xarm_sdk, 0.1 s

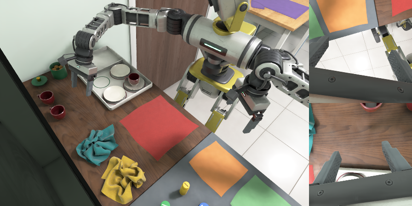R 516 -361 114, 37 4 -93, 8 -100 -1, 75. L 303 218 222, 0 0 -100, -63 -78 0, 110. Base. Camera 813 236 750, -53 -38 -76, -63 78 5
right.set_servo_cartesian([516.0, -360.9, 114.4, -179.3, -21.7, 4.3])
right.set_gripper_position(583)
left.set_servo_cartesian([303.0, 217.8, 222.3, -179.9, 0.1, -39.0])
left.set_gripper_position(850)
base.move(0.0, 0.0, 0.0)

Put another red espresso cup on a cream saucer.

right.set_servo_cartesian([549.3, -369.2, 112.4, -179.3, -21.7, -5.2])
left.set_servo_cartesian([302.9, 217.9, 222.1, -179.9, 0.1, -39.0])
base.move(-0.2, 0.0, 0.0)
